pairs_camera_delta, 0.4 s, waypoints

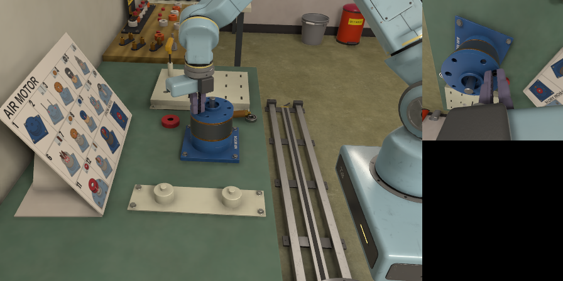R -29 -81 908, -2 82 58, -87 27 -41, 7. Base. Camera 574, 2 -81 -58

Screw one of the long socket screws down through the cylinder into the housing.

position x=+0 y=+3 z=-2 rotation rx=-0.7 ry=+41.3 rz=+29.3 grip=-7 | base forward=+0 left=+0 turn_left=+0.0
